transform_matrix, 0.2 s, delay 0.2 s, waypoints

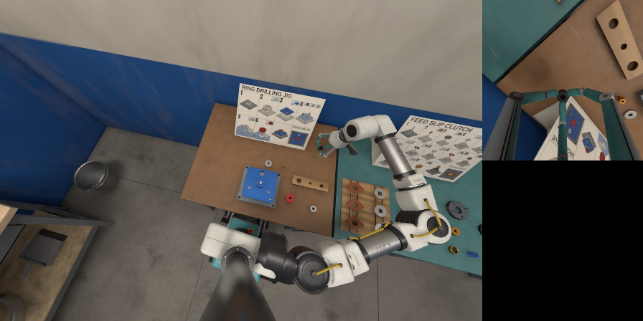R 590 -267 103, 17 11 -98, -46 89 2, 21, tips 0 -16 199, 15 9 199, -14 8 199. Base. Camera 86 7 954, 34 11 -93, 30 -95 -1
matrix: -0.872 -0.460 0.168 0.590 -0.447 0.888 0.108 -0.267 -0.199 0.019 -0.980 0.103; gripper: 0.021; thumb: 0.000 -0.016 0.199; index: 0.015 0.009 0.199; middle: -0.014 0.008 0.199
base: 0.000 0.000 0.000

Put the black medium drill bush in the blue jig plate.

matrix: -0.657 -0.734 0.172 0.488 -0.733 0.675 0.079 -0.221 -0.174 -0.075 -0.982 0.128; gripper: 0.006; thumb: 0.000 -0.005 0.195; index: 0.002 0.000 0.194; middle: 0.000 0.000 0.193
base: 0.000 0.000 -0.001
